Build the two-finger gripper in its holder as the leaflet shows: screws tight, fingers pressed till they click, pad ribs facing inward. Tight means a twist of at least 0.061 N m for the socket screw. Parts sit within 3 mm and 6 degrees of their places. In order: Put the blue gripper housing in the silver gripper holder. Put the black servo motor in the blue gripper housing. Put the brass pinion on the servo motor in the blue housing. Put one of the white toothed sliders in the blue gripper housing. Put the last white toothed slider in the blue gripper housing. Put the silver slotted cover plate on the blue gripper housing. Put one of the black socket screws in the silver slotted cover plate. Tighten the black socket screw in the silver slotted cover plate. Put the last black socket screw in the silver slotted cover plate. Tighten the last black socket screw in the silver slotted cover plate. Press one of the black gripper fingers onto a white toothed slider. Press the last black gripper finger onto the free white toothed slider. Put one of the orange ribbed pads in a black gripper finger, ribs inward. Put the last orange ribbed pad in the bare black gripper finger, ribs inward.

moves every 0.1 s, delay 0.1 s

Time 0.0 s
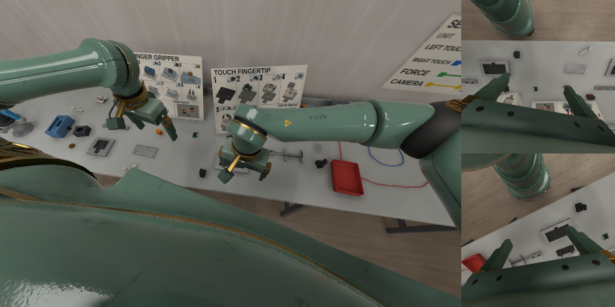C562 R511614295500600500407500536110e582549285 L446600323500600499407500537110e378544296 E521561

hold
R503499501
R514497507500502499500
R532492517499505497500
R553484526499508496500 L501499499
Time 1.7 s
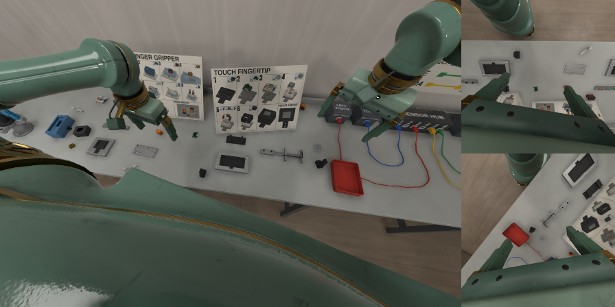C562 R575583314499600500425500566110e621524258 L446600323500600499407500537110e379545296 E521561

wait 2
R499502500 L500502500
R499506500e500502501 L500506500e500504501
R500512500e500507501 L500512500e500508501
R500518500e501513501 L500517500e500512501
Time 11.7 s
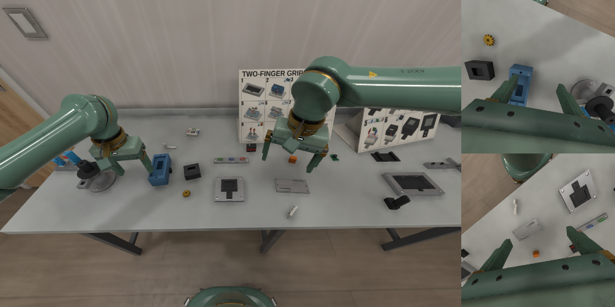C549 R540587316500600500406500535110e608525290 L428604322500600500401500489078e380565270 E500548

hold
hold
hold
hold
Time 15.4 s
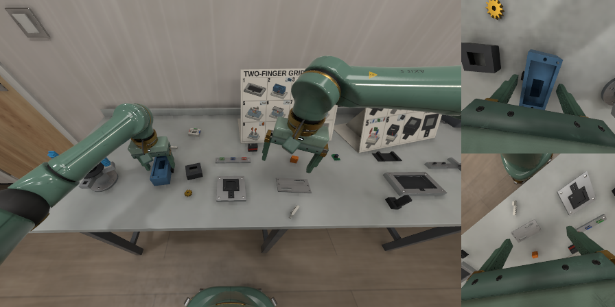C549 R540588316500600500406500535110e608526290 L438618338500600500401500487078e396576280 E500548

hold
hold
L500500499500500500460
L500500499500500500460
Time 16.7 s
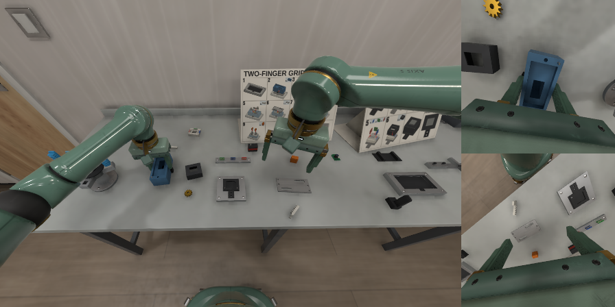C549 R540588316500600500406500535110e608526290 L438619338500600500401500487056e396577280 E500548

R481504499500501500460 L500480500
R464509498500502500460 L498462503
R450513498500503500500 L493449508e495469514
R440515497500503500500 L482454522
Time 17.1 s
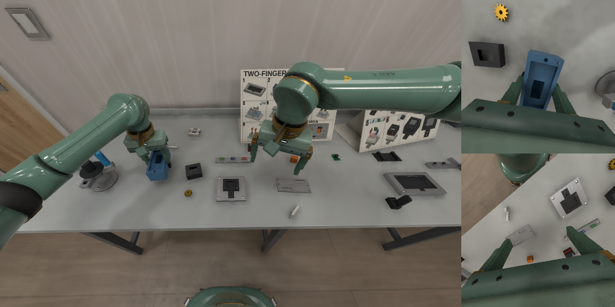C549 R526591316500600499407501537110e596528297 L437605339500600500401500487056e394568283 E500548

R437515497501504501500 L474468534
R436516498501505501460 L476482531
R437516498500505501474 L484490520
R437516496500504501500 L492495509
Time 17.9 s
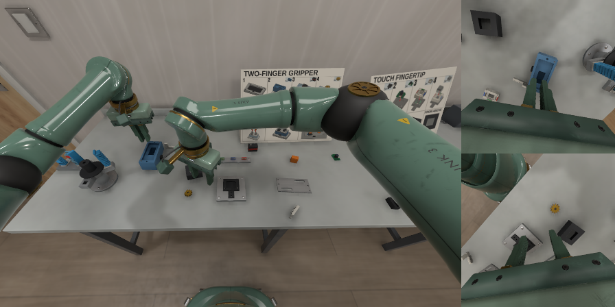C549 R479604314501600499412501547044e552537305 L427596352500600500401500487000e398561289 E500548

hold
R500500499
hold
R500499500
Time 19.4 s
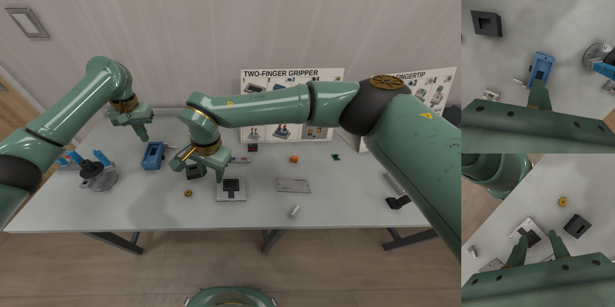C549 R487602315501600499411501546044e559535306 L427596352500600500401500487000e398561289 E500548

R486503499500507500500 L496510502500502500540
R475506498500516500500 L493518503500503500540
R466509498501525500500 L492521504500504500540
R460514498501531500500 L493518504500503500538
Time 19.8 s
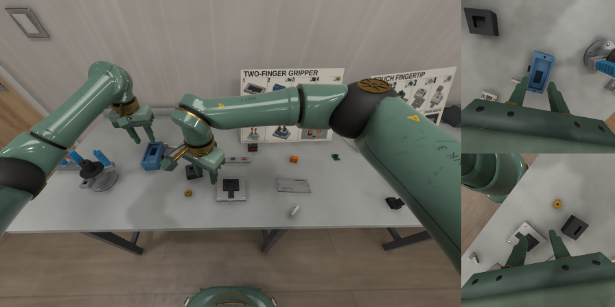C549 R482603315501600499417501556044e553537305 L425600353500600500401500490040e398564289 E500548

R461517498501531501500 L495511502501502500500
R471522498500523501500 L498504501
R482524498500513501500
R491521499501505500500
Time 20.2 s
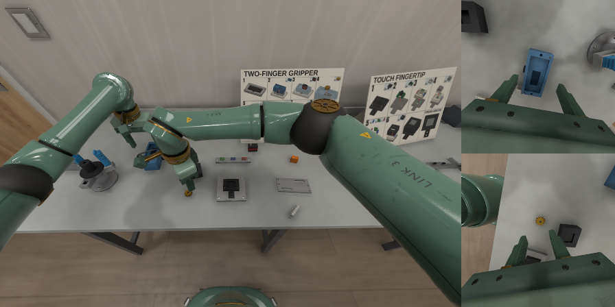C549 R467610314500600499445501584044e538544302 L423606354500600500400500493078e399567288 E500548

R497514500501502500500
hold
hold
hold
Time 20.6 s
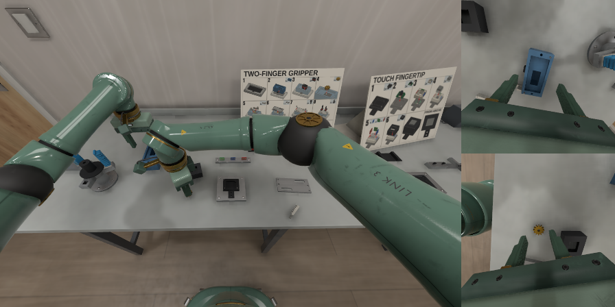C549 R465616314500600500450500587044e535548300 L423606354500600500400500493078e399567288 E500548

R500500499
hold
hold
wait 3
L502507500
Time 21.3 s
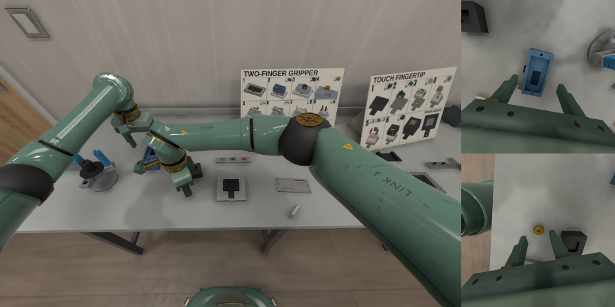C549 R464617314500600500450500586044e535548300 L423606354500600500400500493078e399567288 E500548

L503514501
L503518501499500500500
L502518500
L501520499
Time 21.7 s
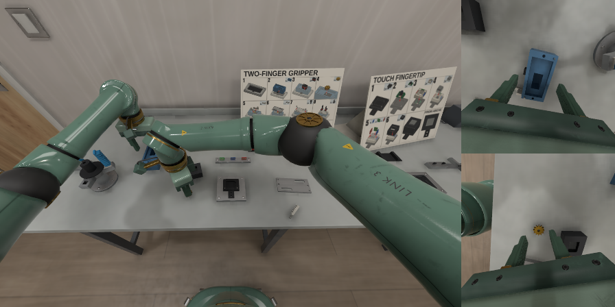C549 R464617314500600500450500586044e535548300 L424612355500600499400500493078e401570288 E500548

L501519500e506513497
L501514500
L500507499
L500502499
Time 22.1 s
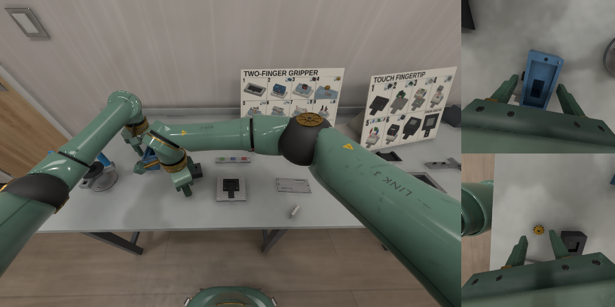C549 R464616314500600500450500586044e535548300 L425619355500600499400500493078e403574287 E500548

hold
hold
L500499500500500500460
L500499500500500500460
L500499500500500500460
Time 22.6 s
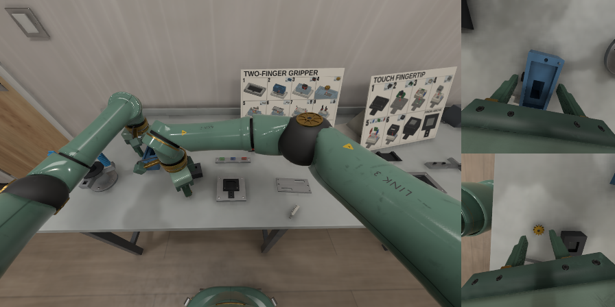C549 R464616314500600500450500586044e535548300 L425619355500600499400500493066e403574287 E500548

L501499499500500500490
L501499499500500500490
L500499499500500500490
hold
hold
L500499500
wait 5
L501499499
hold
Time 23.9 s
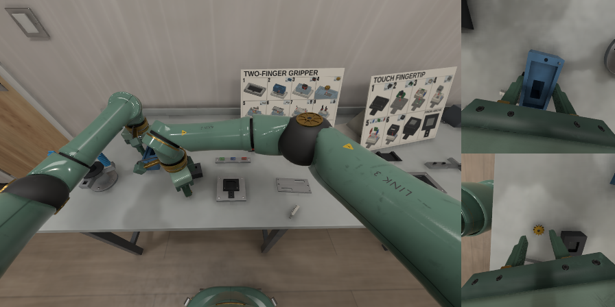C549 R464616314500600500450500586044e535548300 L425619355500600499400500493056e403574287 E500548

hold
hold
R501505500500499500500
R501512501
R501516501500499500500
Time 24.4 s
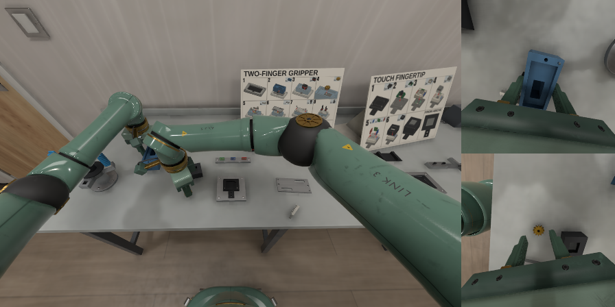C549 R465618314500600500449500586044e535548300 L425619355500600499400500493056e403574287 E500548

R501516501
R501515500
R500513499
R500508499
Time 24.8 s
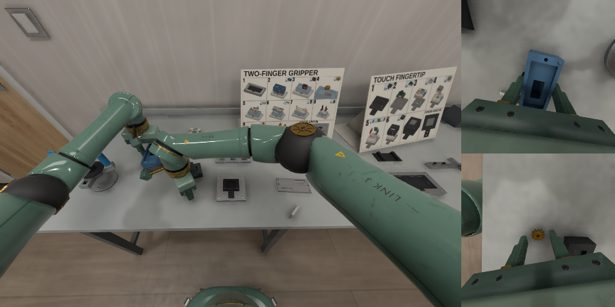C549 R465625314500600500448500586044e534552299 L425619355500600499400500493056e403574287 E500548

R500504499
hold
R500500500
R500500500500500500460
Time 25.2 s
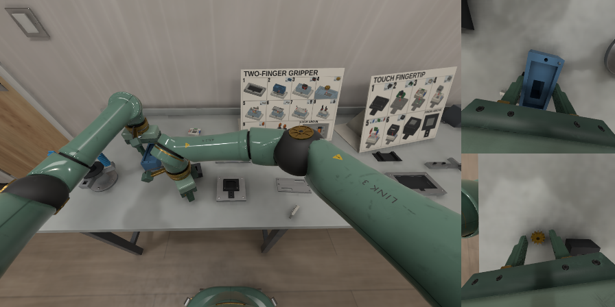C549 R465626314500600500449500586044e534554299 L425619355500600499400500493056e403574287 E500548

R500500499500500500460
R500499499500500500462
hold
hold
hold
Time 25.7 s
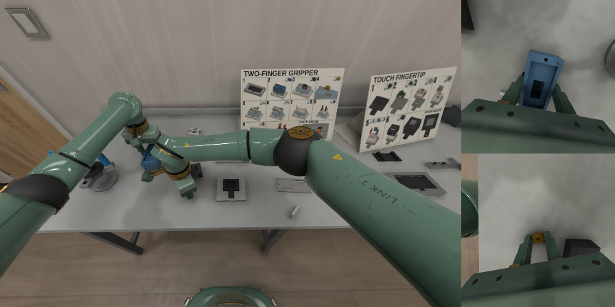C549 R465626314500600500449500586025e534554299 L425619355500600499400500493056e403574287 E500548

hold
hold
R500499499
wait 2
R501490499e503498501 L500491500
R502480500 L501481499500501500500
R507464503 L506465498501506500500
R515454506 L513456495500513500500
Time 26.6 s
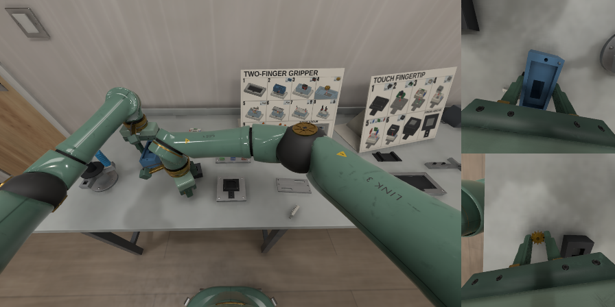C549 R465621315500600500449500586025e535553300 L425614355500600499400500495056e403573287 E500548

R533459514 L527459490500523500500
R550473521 L540470485500532500500
R559485526 L548483482500538501500e507492509
R561491528500500500500 L551489482499540500500e511494510
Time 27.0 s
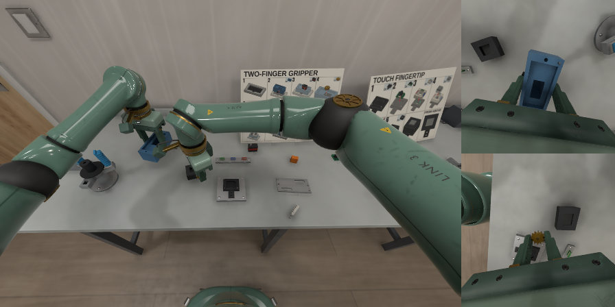C549 R481607321500600500449500586025e548542305 L437600350500600501405500531056e402566290 E500548

R561496528 L551493481499540500500e514494511
R562497527 L550494481500539500500e516495511
R562497527 L550495481500537500500e518494511
R561497527 L549495481500533500500e521496511
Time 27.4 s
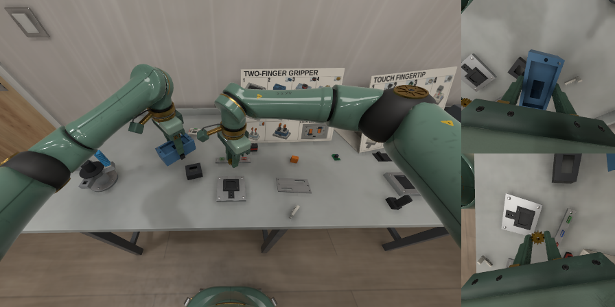C549 R509605335499600500448500586025e575538305 L461597341499600500442499582056e409563295 E500548

R561497528 L538495486500523500500
R560497527 L524497490500513500500
R559497526 L510498495
R555497524 L503499498
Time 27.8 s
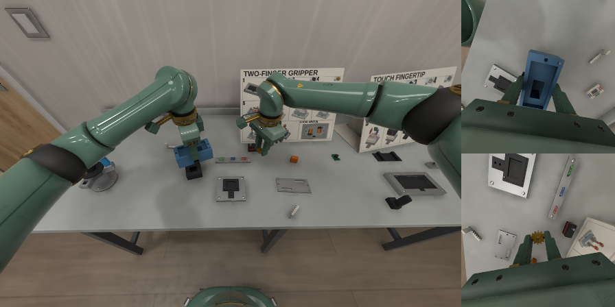C549 R531604345500600500448500586025e587537302 L472596337499600501463499593056e414563298 E500548

R542498518
R526498511
R511499505
hold
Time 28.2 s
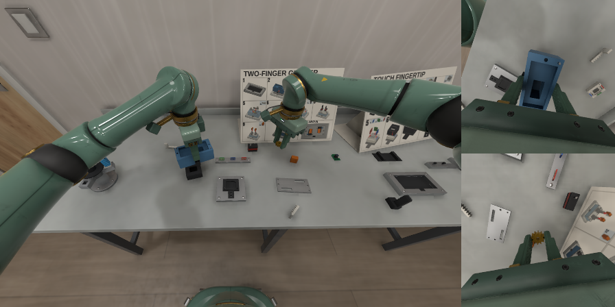C549 R547603352500600500449500586025e595536298 L472596337499600501463499593056e415563298 E500548

hold
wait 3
B500498499
B501493497
R501499499 B503485494
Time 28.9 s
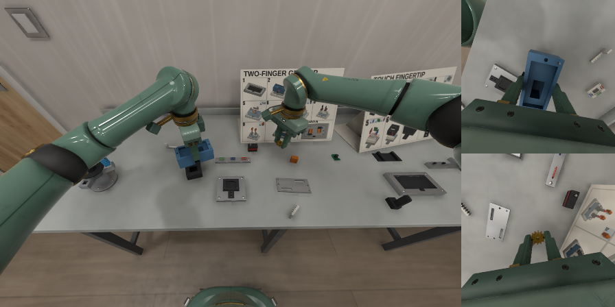C549 R547603352500600500449500586025e595536298 L472596337499600501462499593056e415563298 E500548

B504476490
B505468486
B506460482
B507453480
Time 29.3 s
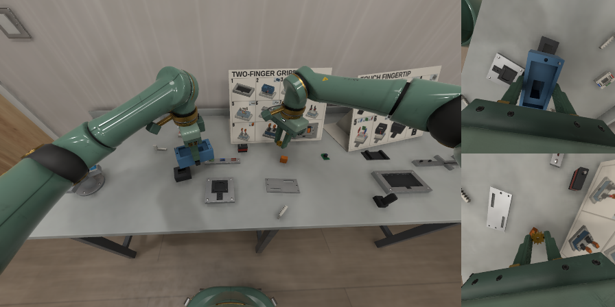C549 R547603352500600500449500586025e596536298 L472596337500600501462499593056e415563298 E500548

B508446477
B508441475
B509436473
B509433471
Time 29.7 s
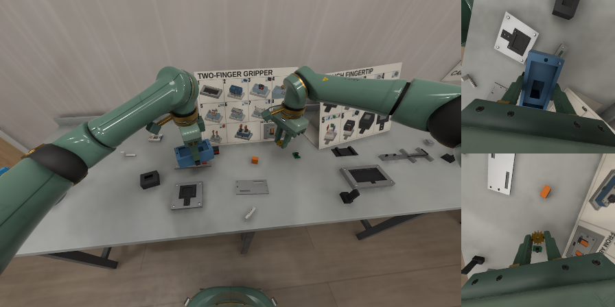C549 R547603352500600500449500586025e596536298 L472596337500600501462499593056e415563298 E500548

B510430470
B510427469
B510428469
B510427469
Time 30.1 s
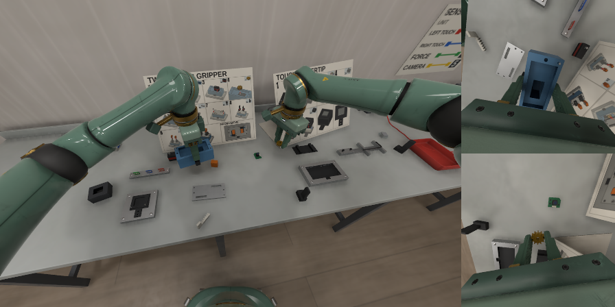C549 R547603352500600500449500586025e600536298 L472596337499600501462499593056e420563299 E500548

B510429470
B510432471
B509435472
B508440474
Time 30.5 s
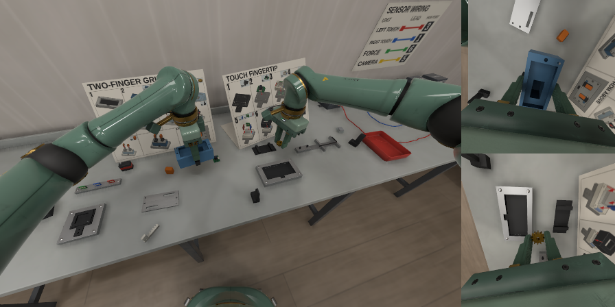C549 R547603352500600500449500586025e599536298 L472596337499600501462499593056e419563299 E500548

B508444476
B507451478
B506457481
B505465485
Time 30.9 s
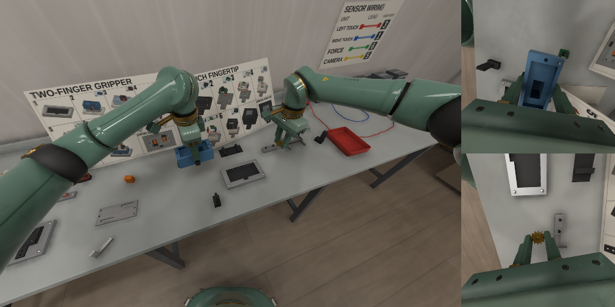C549 R547603352500600500449500586025e595536298 L472596337499600501462499593056e415563298 E500548

B505473489
B503482492
B502489495
hold
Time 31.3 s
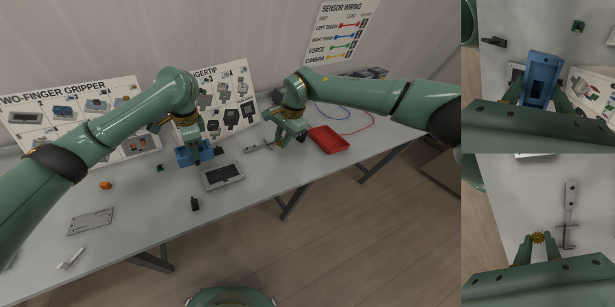C549 R547603352500600500449500586025e595536298 L472596337499600501462499593056e415563298 E500548

hold
hold
hold
hold
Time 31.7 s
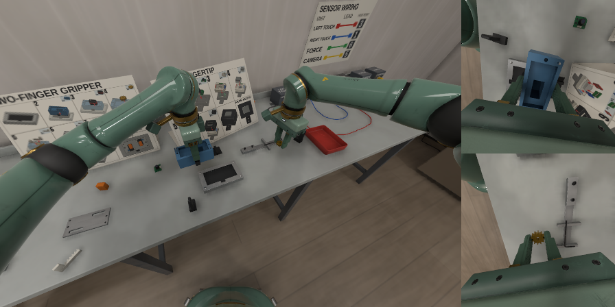C549 R547603352500600500449500586025e595536298 L472596337499600501462499593056e415563298 E500548

L508500498
L517502495
L533506492500499500500
L545512490499499500500
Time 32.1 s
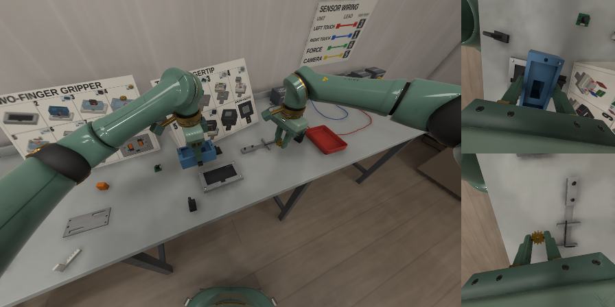C549 R547603352500600500449500586025e595536298 L475597336499600501462499593056e417563299 E500548

L540520490e533517502
L527526493
L512522496
L504515498
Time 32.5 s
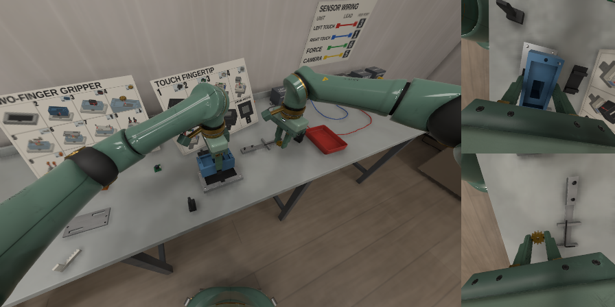C549 R547603352500600500449500586025e595536298 L490605332499600499462500592056e429569299 E500548

L500507499
L500502499
hold
hold
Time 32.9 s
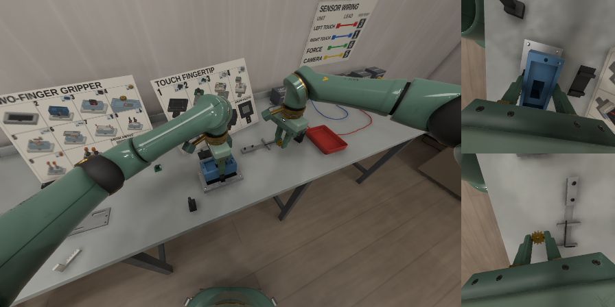C549 R547603352500600500449500586025e595536298 L492609332499600500462500592056e431572298 E500548

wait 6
L500501499
L500503500
L501504500
L501504499
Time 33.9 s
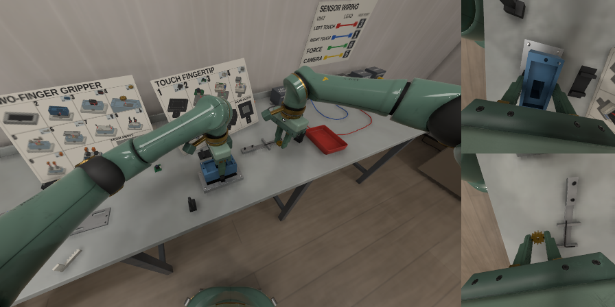C549 R547603352500600500449500586025e595536298 L492610332499600500462500592056e431573298 E500548

L501505499
L501505500
L501504500
L500504499
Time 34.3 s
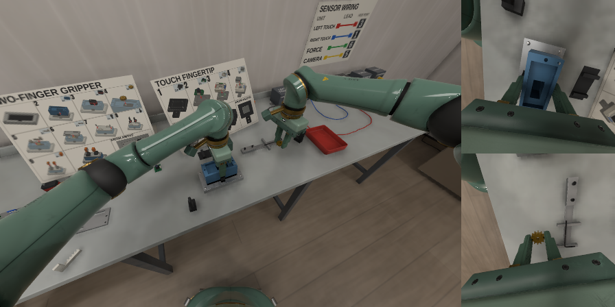C549 R547603352500600500449500586025e595536298 L492613332499600500462500592056e432574297 E500548

L500504499
L500504499
L500504499
L500505499
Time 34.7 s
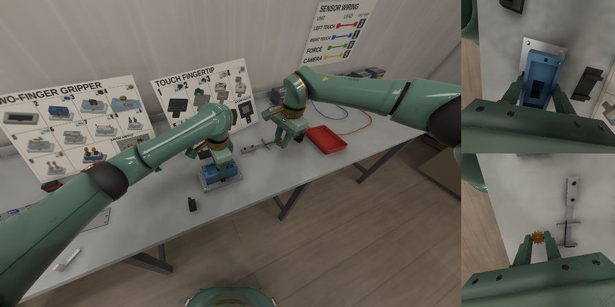C549 R547603352500600500449500586025e595536298 L492615332499600499462500592056e432576296 E500548

L500505499
L500503499
hold
hold
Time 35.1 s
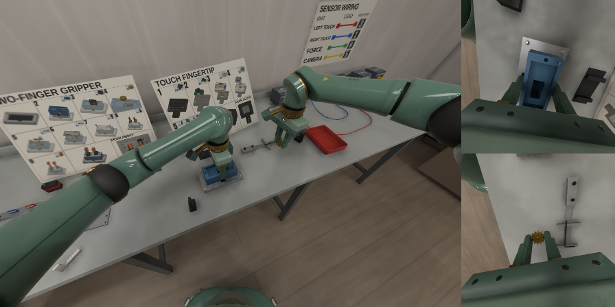C549 R547603352500600500449500586025e595536298 L492617332500600500462500592056e432577296 E500548

L500499499
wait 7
L500499499500500500515
L500499499500500500513
hold
hold
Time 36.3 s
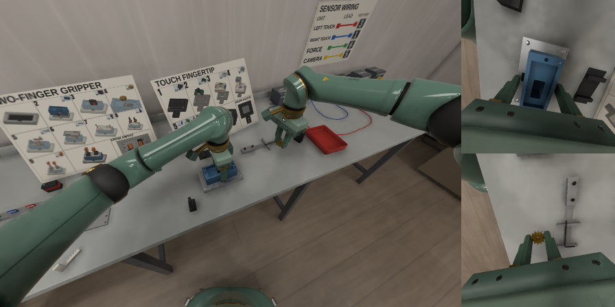C549 R547603352500600500449500586025e595536298 L492617332500600500462500592069e432577296 E500548

hold
L500494500
L499486500
L488475499
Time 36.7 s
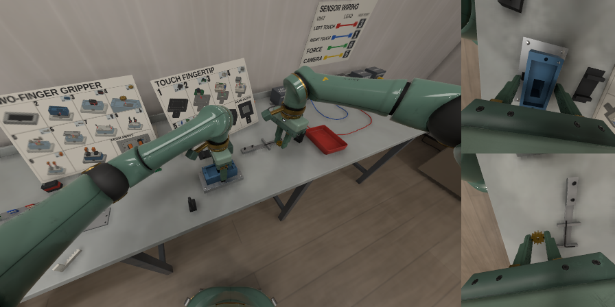C549 R547603352500600500449500586025e595536298 L492615332500600500462500592069e432576296 E500548

L473467497500499500460
L456471495500496500460
L443483494500494500473e449488489
L438493493499492500500e448496481
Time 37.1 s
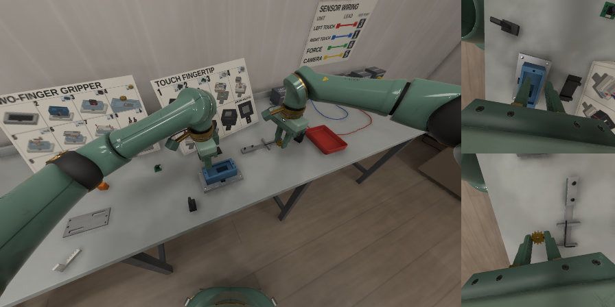C549 R547603352500600500449500586025e595536298 L479604331499600500459499591029e421568298 E500548

L436498493499492500500e450498476
L435501493499491500500e451498471
L435502493499491500500e455498468
L435502493500490501500e459497466
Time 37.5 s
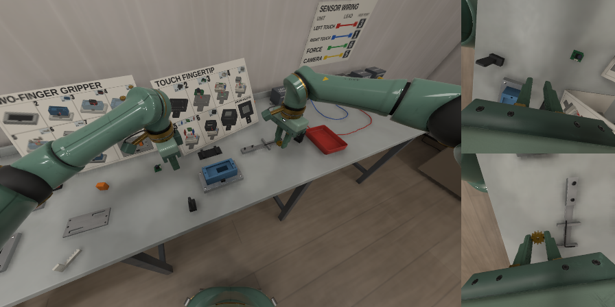C549 R547603352500600500449500586025e595536298 L453604329500600500448500585024e399567288 E500548

L436502493500489501500e463496466
L436501493500489501500e466494465
L436502493499489500500e470493465
L436501493500489500500
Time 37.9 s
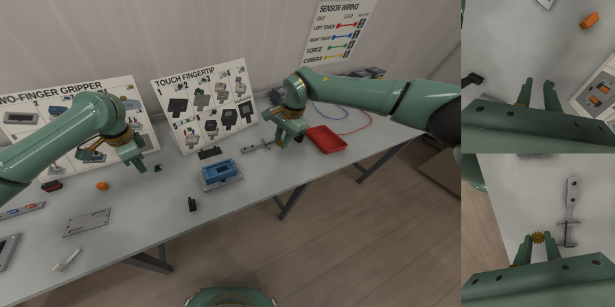C549 R547603352500600500449500586025e595536298 L426604326500600500436500576024e383566273 E500548

L436502493500489501500
L437501494500489501500
L436501494500489500500
L436501493500490500500
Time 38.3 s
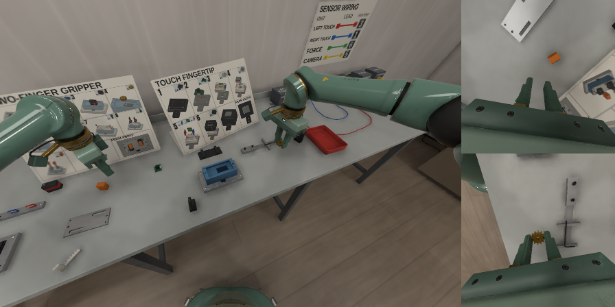C549 R547603352500600500449500586025e595536298 L396606324500600500423500563024e371560257 E500548

L437501492500490501500
L438501493500490501500
L437501493501491501500
L437502493501492501500e497498492
